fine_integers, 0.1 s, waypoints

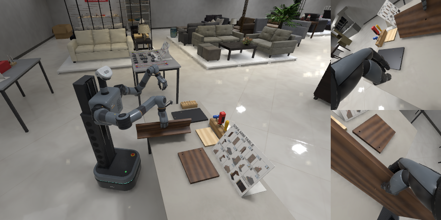R 567 -67 909, -14 33 -93, 36 -86 -35, 11, tips 17 36 123, 25 64 125, 6 63 124, -14 62 121. L 464 405 1000, -1 0 -100, -90 43 1, 11, tips 17 -33 124, 25 -60 125, 6 -61 125, -14 -60 121. Base. Camera 766 -1167 1799, -14 82 -56, 99 16 -1
56710,-6698,90867,-27300,-5507,1058,1123,1711,3562,12271,2502,6372,12473,560,6299,12448,-1388,6163,12122,46429,40457,99966,16768,-26430,-65,1092,1684,-3321,12358,2471,-6041,12472,560,-6085,12506,-1378,-6045,12081,0,0,0

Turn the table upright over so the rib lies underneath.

56974,-7445,89845,-25681,-5198,1333,0,2457,7912,9523,2314,3612,11209,560,4935,11779,-1296,5443,11800,46290,40449,99962,16821,-26382,-85,1081,1715,-3324,12336,2468,-6152,12514,560,-6070,12499,-1405,-6039,12084,-1,0,2
